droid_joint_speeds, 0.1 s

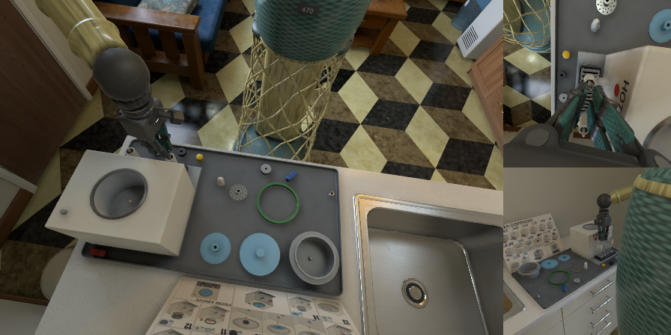R joints 114 57 55 118 95 71 -30, 645 -284 171, 0 0 -100, 100 -6 0, 12. Torso joints 812. Base. Camera 919 -3 708, -46 -6 -88, -24 97 6

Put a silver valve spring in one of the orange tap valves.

[-0.07, -0.02, -0.04, -0.02, -0.06, -0.07, 0.01, 1.00, 0.001, 0.000, 0.000, 0.00]
